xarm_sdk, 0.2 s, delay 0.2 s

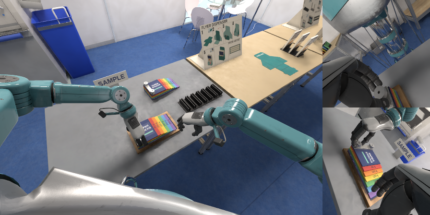R 394 -40 118, 0 0 -100, 32 95 0, 39, tips 15 20 124, 21 74 126, 4 74 125. L 323 169 82, 0 0 -100, 62 78 0, 26, tips 16 -26 124, 21 -68 125, 5 -67 125. Base. Camera 105 16 637, 60 13 -79, 21 -98 0
right.set_servo_cartesian([393.9, -39.8, 117.8, 179.9, -0.3, 161.2])
right.set_gripper_position(347)
right.move_thumb(14.6, 19.8, 124.0)
right.move_index(21.2, 73.9, 125.7)
right.move_middle(4.0, 73.9, 125.5)
left.set_servo_cartesian([323.0, 168.6, 81.5, 179.9, 0.0, 141.4])
left.set_gripper_position(233)
left.move_thumb(15.6, -26.0, 124.1)
left.move_index(21.5, -67.5, 125.4)
left.move_middle(4.5, -67.1, 124.9)
base.move(0.0, 0.0, 0.0)

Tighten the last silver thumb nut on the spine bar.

right.set_servo_cartesian([393.6, -39.9, 117.8, 179.9, -0.3, 161.2])
right.set_gripper_position(351)
right.move_thumb(14.6, 19.7, 124.0)
right.move_middle(4.1, 74.7, 125.8)
left.set_servo_cartesian([322.1, 168.5, 82.1, 179.9, 0.0, 188.0])
left.set_gripper_position(258)
left.move_thumb(15.8, -24.6, 124.1)
left.move_index(21.5, -68.7, 125.4)
left.move_middle(4.5, -68.8, 124.9)
base.move(0.0, -0.2, 0.0)
